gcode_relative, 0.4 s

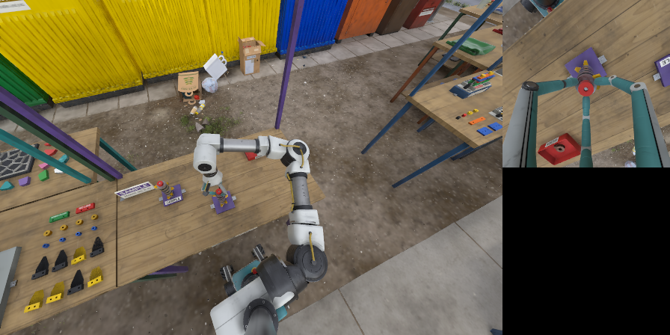R 488 -60 168, 0 0 -100, 94 35 0, 35, tips 0 -24 199, 21 12 199, -21 12 199. Camera 118 -40 952, 45 -25 -86, -49 -87 0

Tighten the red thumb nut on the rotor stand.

G91 G1 X-0.1 Y-0.9 Z0.6 A0.1 B0.0 C-0.4 S32.4
M100 (thumb) 0.0 2.1 0.0
M100 (index) -1.5 -1.0 0.1
M100 (middle) 2.1 -1.1 0.1
